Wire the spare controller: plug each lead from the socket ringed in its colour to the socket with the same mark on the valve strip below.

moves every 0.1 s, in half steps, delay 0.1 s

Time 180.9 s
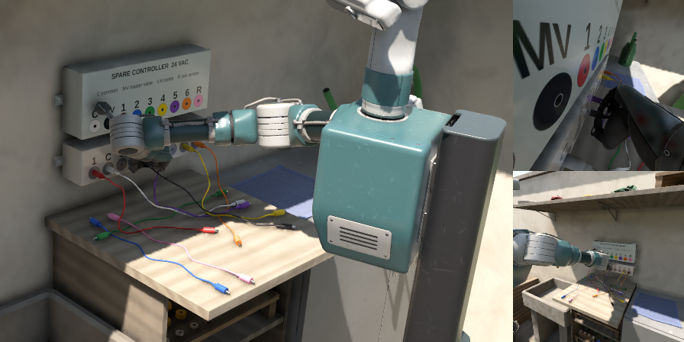C523 R448695701478586545568481570001t517536606i518559607m506546562r490543556l478542551e523650667

R495498503503500503500t503516491i503485491
Rt504518489i504483489
Rt504519488i504482488
hold
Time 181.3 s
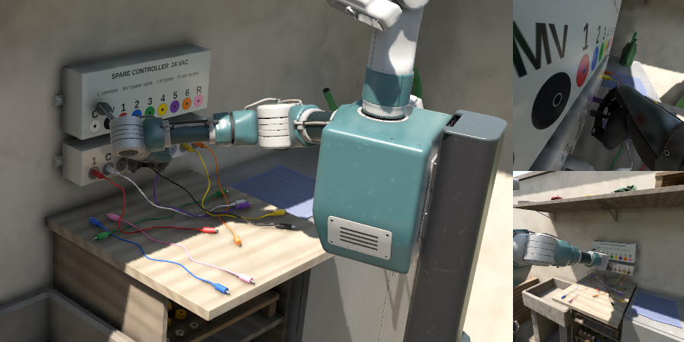C523 R447695702477586546569481570001t516536605i518559607m506546563r490543556l478542551e523650666

hold
R498498502t504520488
R495498503t504520487i504481487
hold
R493498503
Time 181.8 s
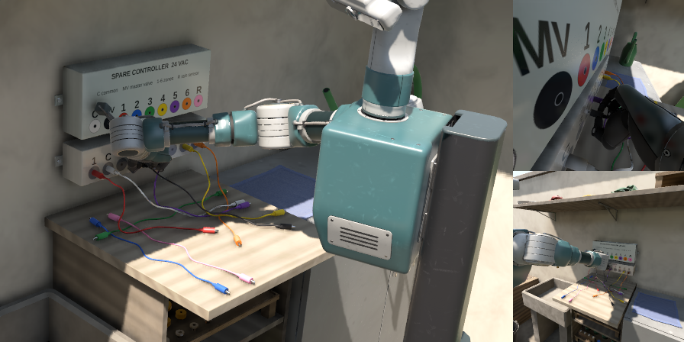C523 R447695702477586546569480570001t516537605i518559607m506546563r490543556l478542551e523650666

R493498505
R490498506
R490498508
R488496508
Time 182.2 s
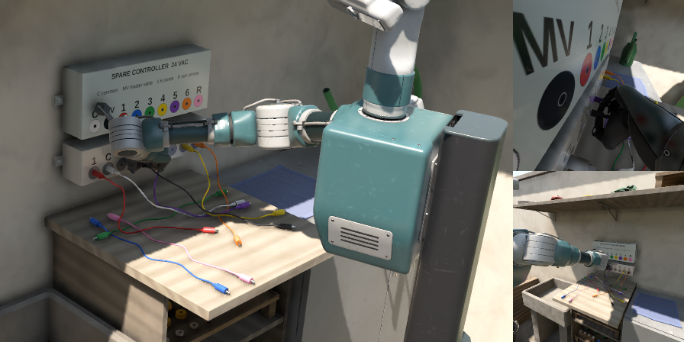C523 R447695702477586546569480570000t516537605i519559607m506546563r490543556l478542551e522650666

R488496510
R486496509
R485496511
hold
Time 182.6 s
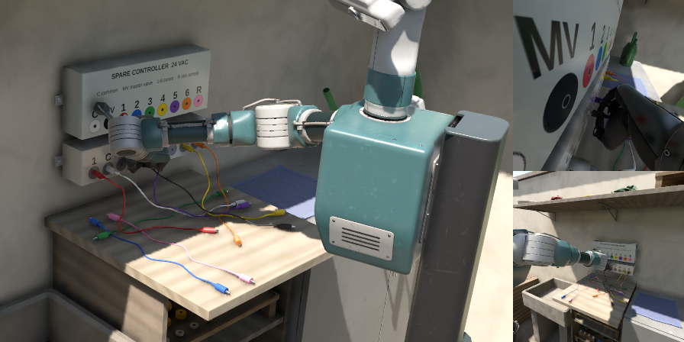C523 R446695703477585547569480570000t514537605i518559607m506546563r490543556l478542551e522650665

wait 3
Rt506519489i504481488
R493498505t503509495i502490495
R495498503t500499500i500499500
Ri500501500
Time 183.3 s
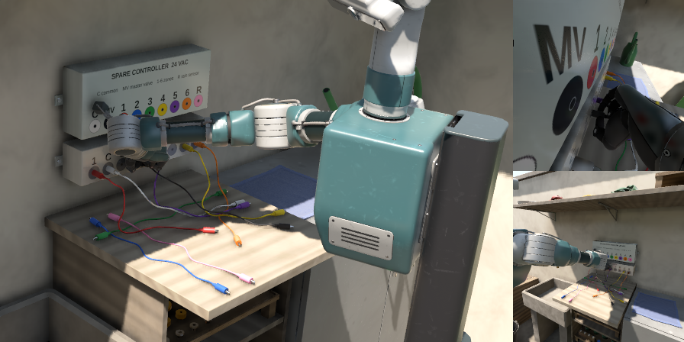C523 R446695703477585547569481570000t514537605i519559607m506546563r490543556l478542551e521650665

R498500500t501498500i500502500
R503500497t501498501i500502500
R508498492t500496500i500502500
R513490487497500503500i500502500
